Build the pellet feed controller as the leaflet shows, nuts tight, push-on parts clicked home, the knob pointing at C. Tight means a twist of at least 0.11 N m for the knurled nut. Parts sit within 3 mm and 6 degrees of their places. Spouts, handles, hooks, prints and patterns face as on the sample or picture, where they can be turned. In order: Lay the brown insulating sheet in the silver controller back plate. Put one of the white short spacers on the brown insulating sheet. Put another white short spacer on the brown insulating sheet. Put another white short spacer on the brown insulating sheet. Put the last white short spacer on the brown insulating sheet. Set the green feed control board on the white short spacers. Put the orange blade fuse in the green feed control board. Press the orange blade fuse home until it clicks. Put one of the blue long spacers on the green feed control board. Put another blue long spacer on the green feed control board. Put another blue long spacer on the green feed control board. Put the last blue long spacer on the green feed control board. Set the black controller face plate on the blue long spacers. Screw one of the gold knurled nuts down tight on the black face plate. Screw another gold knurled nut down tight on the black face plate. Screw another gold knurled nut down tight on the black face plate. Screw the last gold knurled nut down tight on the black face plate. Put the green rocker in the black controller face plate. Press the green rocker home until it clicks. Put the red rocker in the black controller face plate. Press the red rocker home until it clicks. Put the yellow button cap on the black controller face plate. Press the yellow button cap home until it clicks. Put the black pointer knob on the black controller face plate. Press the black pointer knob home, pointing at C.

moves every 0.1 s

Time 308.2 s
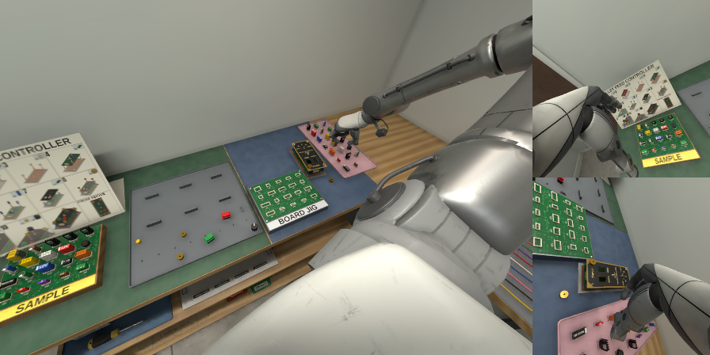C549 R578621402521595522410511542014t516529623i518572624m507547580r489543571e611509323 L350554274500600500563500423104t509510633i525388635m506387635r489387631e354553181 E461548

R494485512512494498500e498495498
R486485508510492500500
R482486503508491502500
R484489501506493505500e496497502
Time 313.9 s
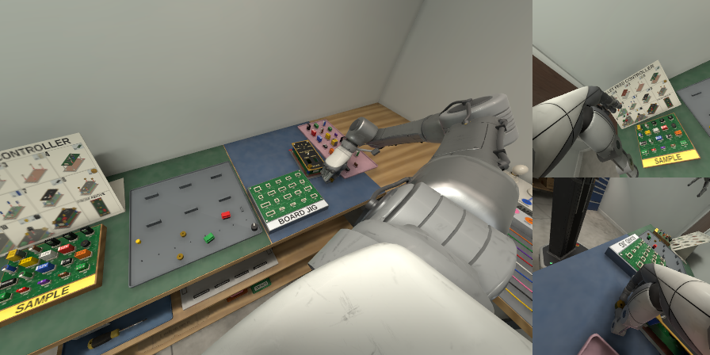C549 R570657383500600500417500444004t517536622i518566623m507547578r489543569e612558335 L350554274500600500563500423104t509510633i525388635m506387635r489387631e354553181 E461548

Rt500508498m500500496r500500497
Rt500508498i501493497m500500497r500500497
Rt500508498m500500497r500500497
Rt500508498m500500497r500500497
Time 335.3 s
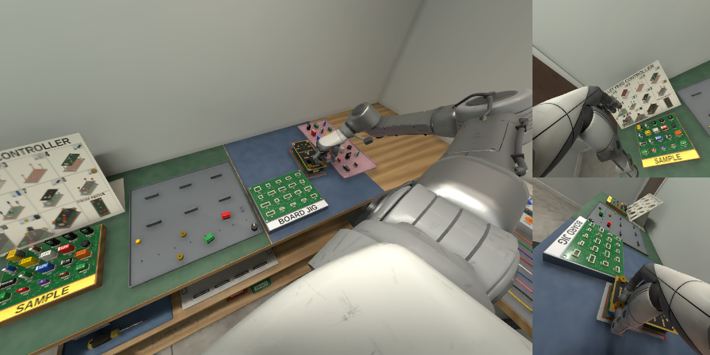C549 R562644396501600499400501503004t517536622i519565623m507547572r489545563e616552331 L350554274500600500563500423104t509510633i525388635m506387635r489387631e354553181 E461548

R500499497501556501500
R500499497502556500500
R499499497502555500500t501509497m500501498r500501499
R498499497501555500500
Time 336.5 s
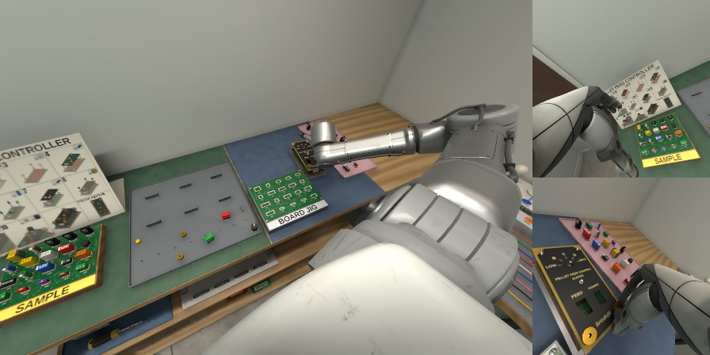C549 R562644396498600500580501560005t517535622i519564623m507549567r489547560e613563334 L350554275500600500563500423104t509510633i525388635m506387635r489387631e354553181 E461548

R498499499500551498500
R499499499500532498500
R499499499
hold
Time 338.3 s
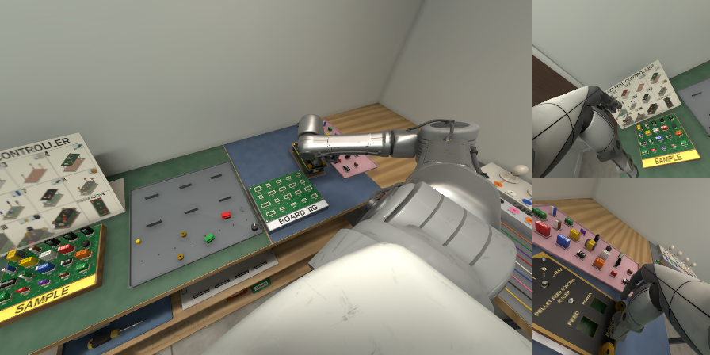C549 R562644395500600500593500537014t516529622i518572624m507546579r489544570e607573337 L351555274500600500563500423104t509510633i525388635m506387635r489387631e355553180 E461548

R501498498500447500500i499500500r500500502e526454485
R501498498500445501500m500501501
R501498498501444501500
R500498499501444501500
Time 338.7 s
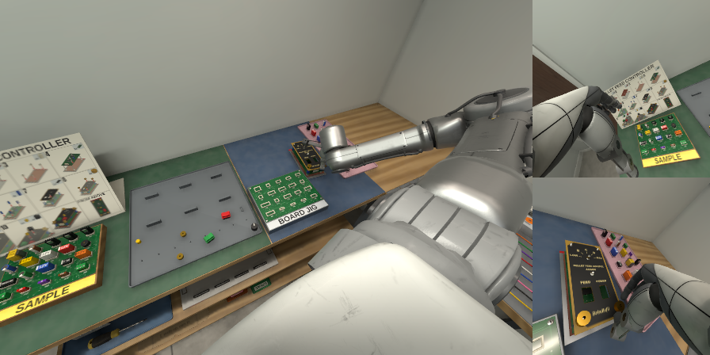C549 R562644396501600500538499593014t516529622i518572624m507547580r489543571e617552331 L350554274500600500563500423104t509510633i525388635m506387635r489387631e354553181 E461548

R499498499500444501500
R499499499500444501500
R499499499500444502500
R500500498499443501500
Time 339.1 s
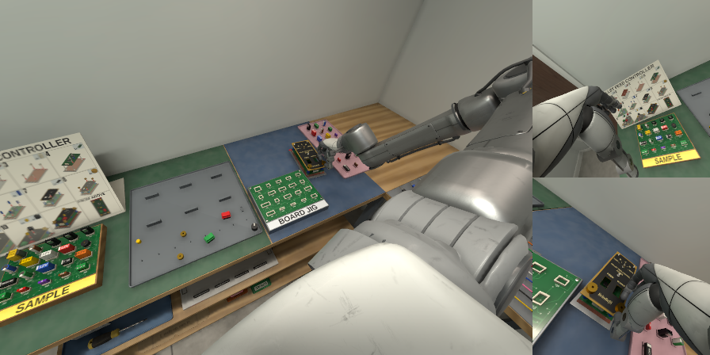C549 R561644396501600501457500590014t516529622i518572624m507547580r489543571e618534327 L350555275500600500563500423104t509510633i525388635m506387635r489387631e354553181 E461548

R503500497499444501500
R504499498499445501500e506530499
R503499499499445501500e500536506
R501499499499444501500
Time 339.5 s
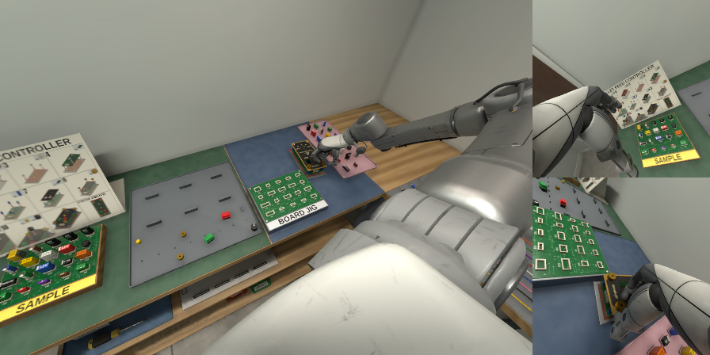C549 R562644396500600500405500530014t516529622i518572624m507547580r489543571e619544327 L350554275500600500563500423104t509510633i525388635m506387635r489387631e354553181 E461548

R500499499499444501500
R500498499499444500500
R499499499499445499500
R499498499499445499500
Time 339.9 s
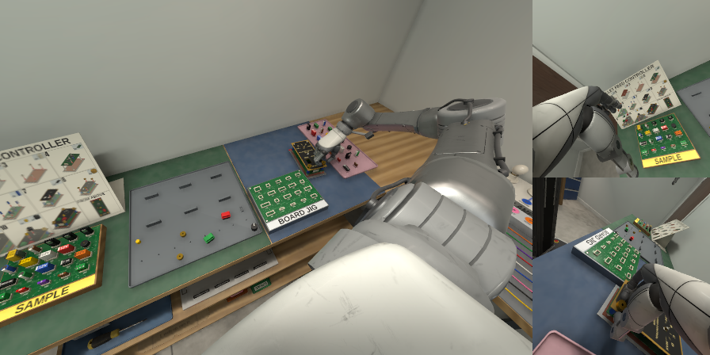C549 R562644396500600501413500451014t516529622i518572624m507547580r489543571e611560337 L350554274500600500563500423104t509510633i525388635m506387635r489387631e354553181 E461548

R499498499499444499500
R499498499499444499500
R498498498500445499500
R498497498500445499500
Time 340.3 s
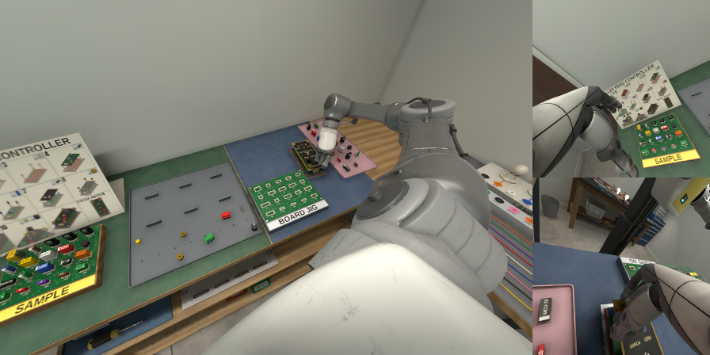C549 R562644395499600501477501403014t516529622i518572624m507547580r489543571e596565348 L351554274500600500563500423104t509510633i525388635m506387635r489387631e354553180 E461548

R499497497500444499500
R500498498500448498500
R500498498499467498500
hold
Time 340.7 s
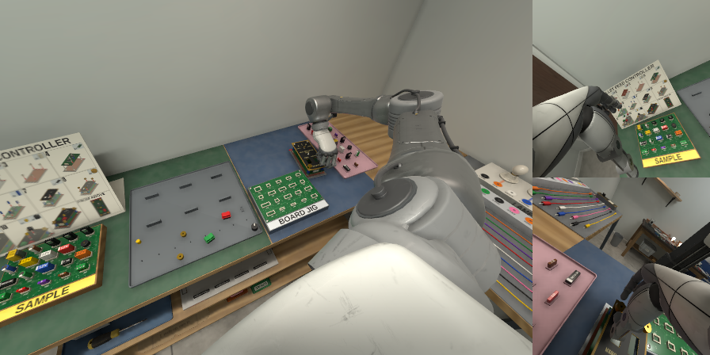C549 R562644395500600500536500407014t516529622i518572624m507547580r489543571e590563352 L351554274500600500563500423104t509510633i525388635m506387635r489387631e355553181 E461548

hold
R500499499500500500500
Rt500501500i500498500
R499499499t501505500i501495500
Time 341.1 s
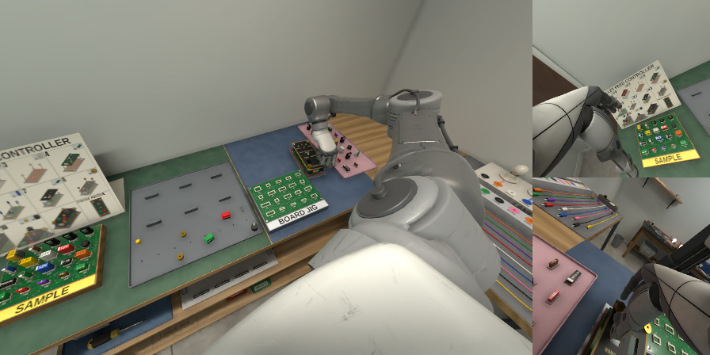C549 R562644395500600500536500407014t516529622i518571624m507547580r489543571e590563353 L351554274500600500563500423104t509510633i525388635m506387635r489387631e354553180 E461548

hold
R499499499t501505500i501495500
Rt501505500i501495500
Rt500500501i500495500
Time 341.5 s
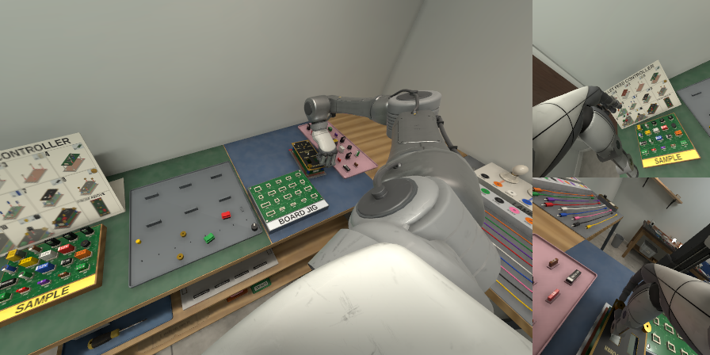C549 R562644395500600500536500407006t517534622i519566624m507547580r489543571e589563353 L351554274500600500563500423104t509510633i525388635m506387635r489387631e355553180 E461548

R500499498501503500500t500503499i500497498
R500499499501522500500t501507497i501493496m500500497r500500497
R500500500500543500500t501511496i502490495
R500500500500553501500t501510497m500500496r500500497
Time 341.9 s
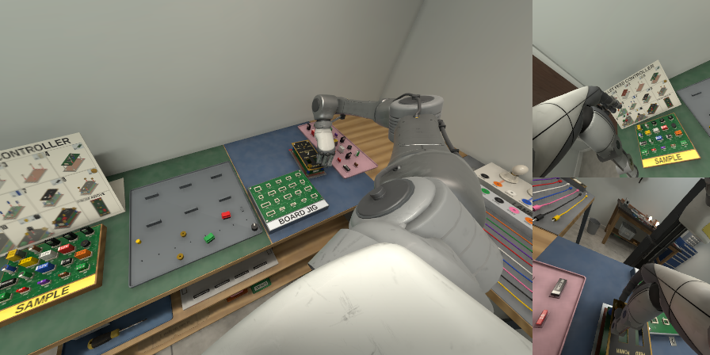C549 R561644396501600500495500400004t517536622i519565623m507547577r489543569e591565351 L351554274500600500563500423104t509510633i525388635m506387635r489387631e355553180 E461548

R501499500501555501500t501510497m500500497r500500497
R502499499500556500500t500510497m500500497r500500497
R501499499500556500500t500510497m500500497r500500497
R501499499501556501500t500510497m500500497r500500497
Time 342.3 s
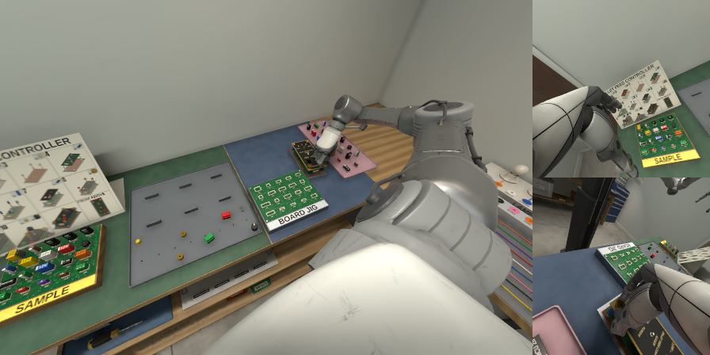C549 R561644396501600499423501436004t517536622i519565623m507548573r489544565e603565343 L351554274500600500563500423104t509510633i525388635m506387635r489387631e354553180 E461548

R501498498501556501500t500510497m500500497r500501497
R501498498501556501500t500510497m500500497r500501497
R501499498501555501500t500510497m500500497
R501499498501555501500t500510497m500500497r500501498
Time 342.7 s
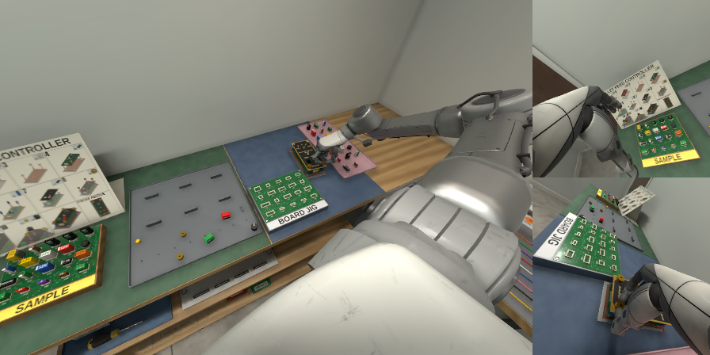C549 R561644396501600499401501512004t517536622i519565623m507548570r489545562e616552331 L350554274500600500563500423104t509510633i525388635m506387635r489387631e354553181 E461548

R500499497501556501500t500510497m500501498
R500499497501556500500t500510497r500501499
R499499497501556500500t500510497r499502499
R498499498502555500500t500510497
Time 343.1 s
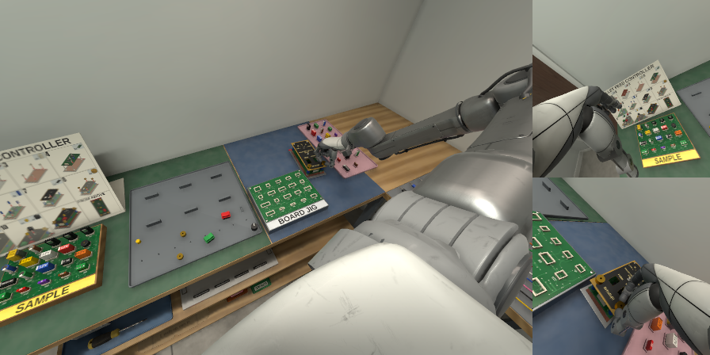C549 R561644396499600499442501582005t517535622i519565623m507548568r489546560e619537327 L350554275500600500563500423104t509510633i525388635m506387635r489387631e354553181 E461548

R498498498502555500500t501510497
R499498498501556499500
R500499497500555499500t501512496
R500499496499555498500
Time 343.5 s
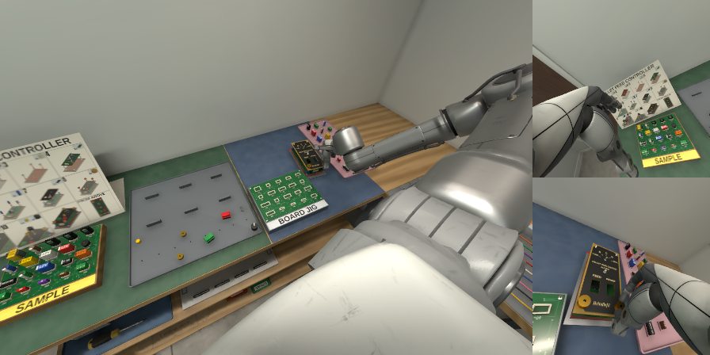C549 R562644396498600500521500598005t517535622i519564623m507549568r488547560e617539329 L350554275500600500563500423104t509510633i525388635m506387635r489387631e354553181 E461548

R499499496499555498500e492555514
R499499497500555498500
R498499498500555498500t501510497
R499499498499555499500
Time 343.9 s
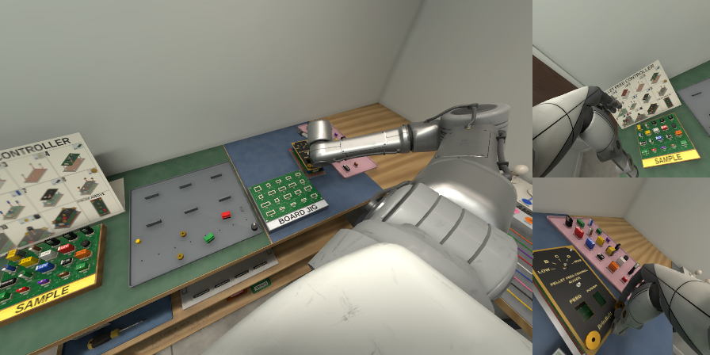C549 R562644396499600500586501551005t517535622i519565623m507549568r488547560e612561335 L350554275500600500563500423104t509510633i525388635m506387635r489387631e354553181 E461548

R499499498499551499500e471543518
R499499498499533498500
hold
hold
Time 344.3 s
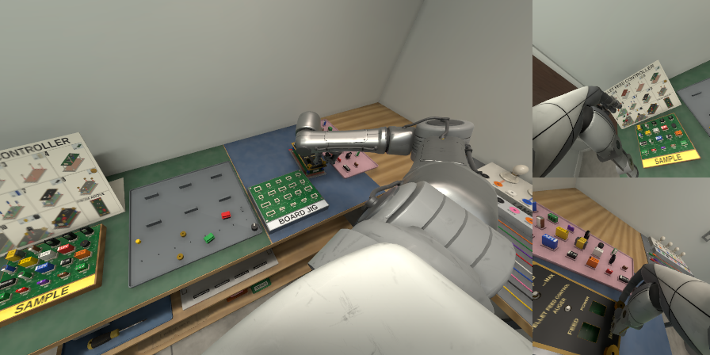C549 R562644395500600500599500515005t517535622i519565623m507549568r488547560e605573339 L351554274500600500563500423104t509510633i525388635m506387635r489387631e355552181 E461548

hold
R500499499t501508498i501493497
Rt500503499i500498499
Rt500499500i500501500
hold
Rt500499500
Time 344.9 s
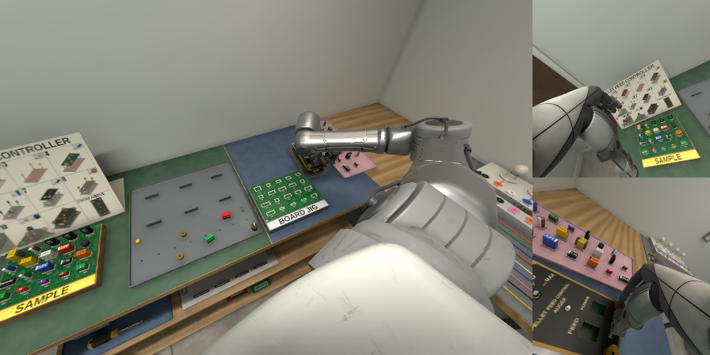C549 R562644395500600500599500515008t517534622i519567624m507549568r488547560e605573340 L351554274500600500563500423104t509510633i525388635m506387635r489387631e354553181 E461548

Rt500499500i500501500
Rt500497500i500503500
Rt499495500i499505500
Rt499496500m500500501
Rt500498500m500499506r500498505
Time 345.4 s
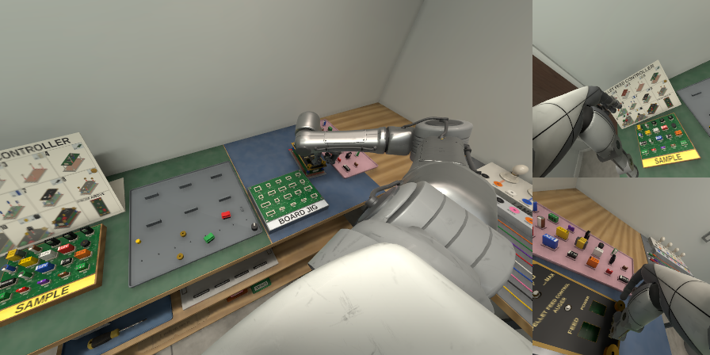C549 R562644395500600500599500515014t516529622i518571624m507548569r488547560e605573340 L351554274500600500563500423104t509510633i525388635m506387635r489387631e354553181 E461548

R500499499500497500500r501497507
R501499499501478501500m500500506r501498508
R501499500501457501500m500500506r500499506
R501498498500446500500m499499506r500499504
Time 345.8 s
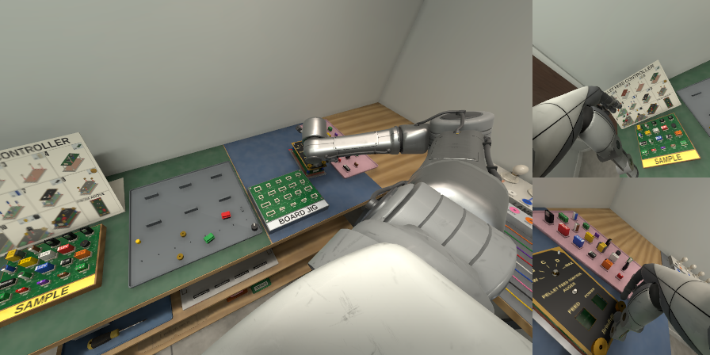C549 R562644396500600500584500554014t516529622i518572624m507548577r489544569e610566336 L351554274500600500563500423104t509510633i525388635m506387635r489387631e355552181 E461548

R501498498500444500500r500499503e522449484
R500498499501444501500
R500498500501444501500
R500498499500444501500
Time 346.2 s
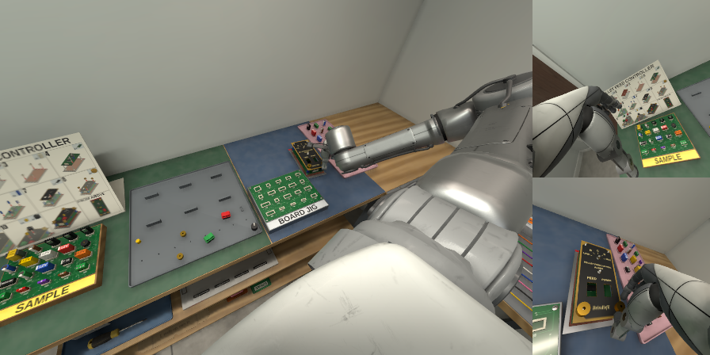C549 R562644396501600500518500598013t516530622i518572624m506546580r489543571e617544330 L350554275500600500563500423104t509510633i525388635m506387635r489387631e354553181 E461548

R499498499500444501500
R499498498500444502500
R500500497499443501500
R503501497499443500500
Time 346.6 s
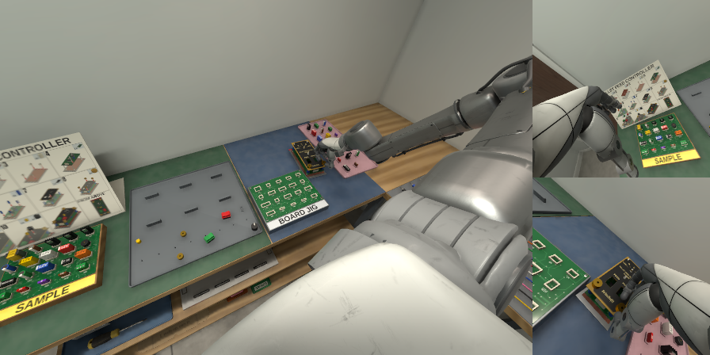C549 R561644396501600500439501579013t516530622i518572624m506546580r489543571e618534328 L350554275500600500563500423104t509510633i525388635m506387635r489387631e354553181 E461548

R504500498499445501500
R504499499499445501500
R501498500500444501500
R500499499500444501500
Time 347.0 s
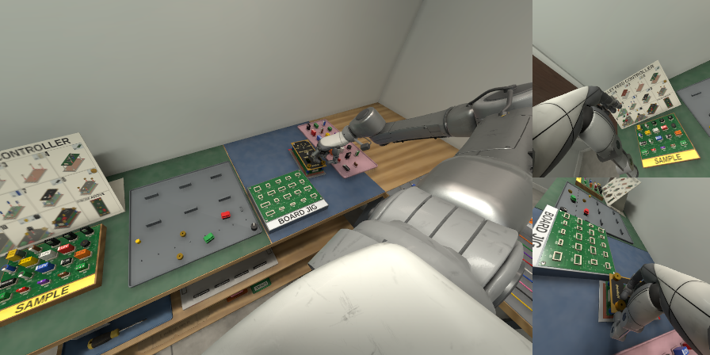C549 R562644396500600501400500510013t516530622i518572624m506546580r489543571e618548329 L350554275500600500563500423104t509510633i525388635m506387635r489387631e354553181 E461548

R499499499499444500500
R499498499499444499500
R499498499499444499500
R499498499499445499500
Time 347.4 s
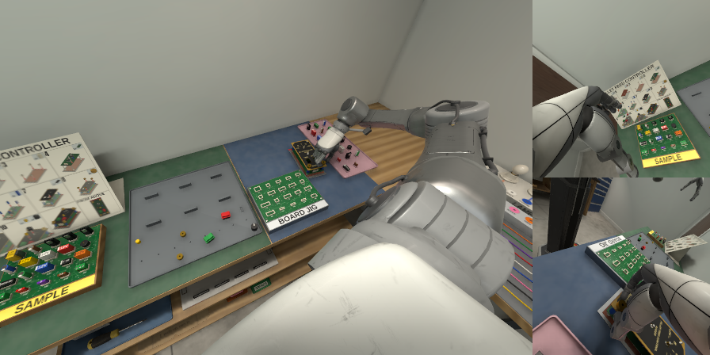C549 R562644396499600501425500434013t516530622i518572624m506546580r489543571e607562340 L350554274500600500563500423104t509510633i525388635m506387635r489387631e354553181 E461548

R499498499499445499500
R499498498499444499500
R499497498500444499500
R499497498500444498500
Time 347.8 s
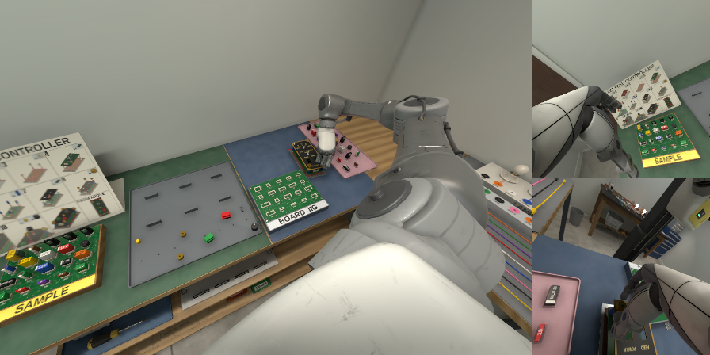C549 R562644396499600501498501400013t516530622i518572624m506546580r489543571e594565350 L351554274500600500563500423104t509510633i525388635m506387635r489387631e355552180 E461548

R499498498500448498500
R499498498500467499500
hold
hold
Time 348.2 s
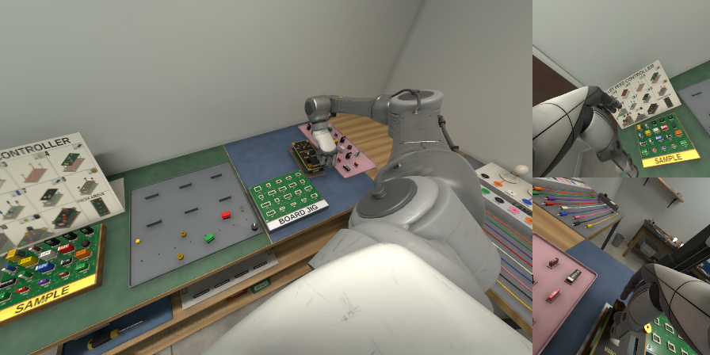C549 R562644395500600501536501407013t516530622i518572624m506546580r489543571e590562352 L351554274500600500563500423104t509510633i525388635m506387635r489387631e355552181 E461548

hold
Rt500501500i500498500
R499499499499499500500t501505500i500495500
hold
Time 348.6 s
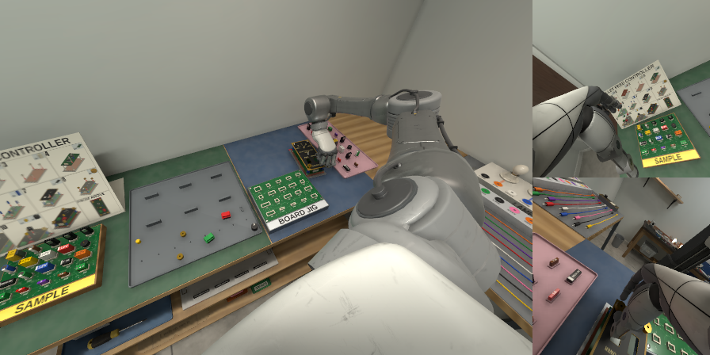C549 R561644395500600499537500407010t517532622i518570624m506546580r489543571e589563353 L351554274500600500563500423104t509510633i525388635m506387635r489387631e354552181 E461548

R499499498500500500500i501495500
Rt501505500i501495500
R500499499501504500500t500499500i501495500
R500499499500523500500t500501500i500499499
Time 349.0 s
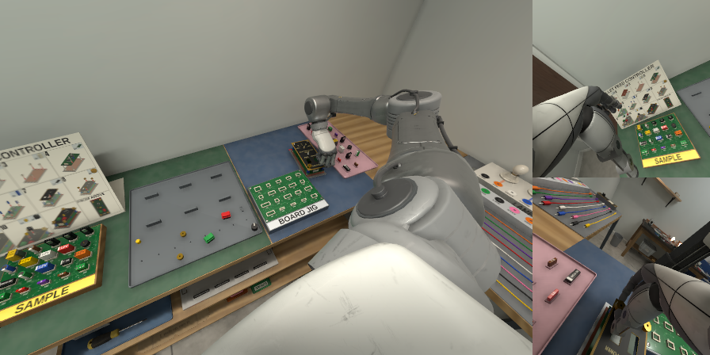C549 R561644396500600500531500405006t517534622i519566625m506546580r489543571e589563353 L351554274500600500563500423104t509510633i525388635m506387635r489387631e355552181 E461548

R500499499500543500500t500504498i500495497m500501499r500500499
R501500500500553500500t501509497i501492495m501500497r500500497
R502499500500555500500t501511496i501490495m501500496
R502499499500556500500t501510497r500500497
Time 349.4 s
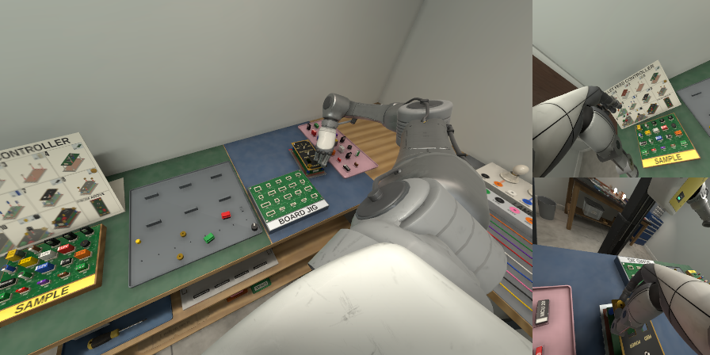C549 R561644396501600499455500410004t517535621i519565623m507547576r489543569e595566348 L351554274500600500563500423104t509510633i525388635m506387635r489387631e355552180 E461548

R502498499501556500500t501509497i502490496m500500497r500500497
R502498499501555501500t501509498m500500497r500500497
R502498498501555501500t501509497m500500497r500500497
R502498498501556501500t500509497m500500497r500501497
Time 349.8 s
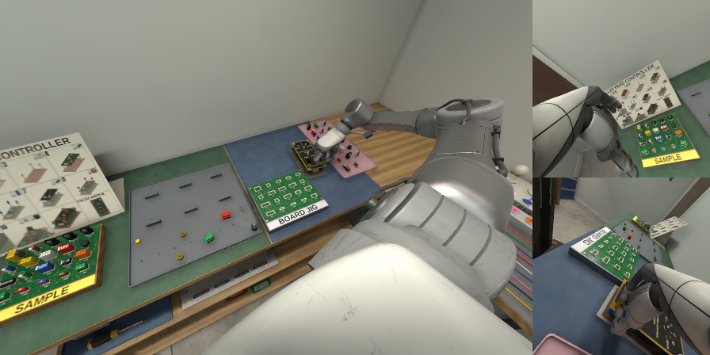C549 R561644396501600499404501472004t517536622i519565623m507547573r489543565e610560337 L351554274500600500563500423104t509510633i525388635m506387635r489387631e354552180 E461548

R501498498501556501500t500509497m500500497r500501497
R501498497501556501500t500509497m500500497r500501497
R501499497501556500500t500509497m500501497e515465480
R500499497501555500500t500509497r500501498
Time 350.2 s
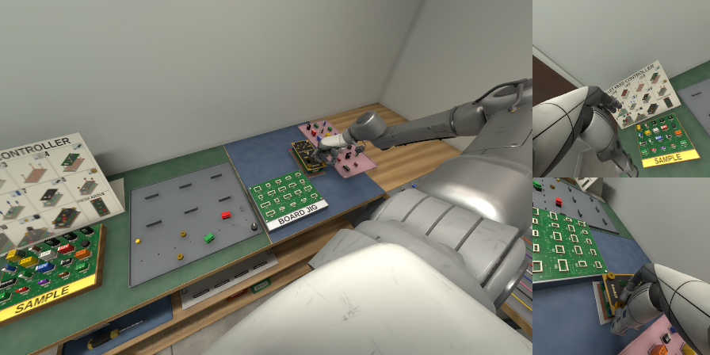C549 R562644396500600498414501552004t517536621i519565623m507547569r489545562e619545327 L350554274500600500563500423104t509510633i525388635m506387635r489387631e354553181 E461548

R499499497502555500500t500509498
R497498497502555500500t500509497m500501499r500502499
R498498498502556500500t500510497
R500498498501556500500t501511497i501492497
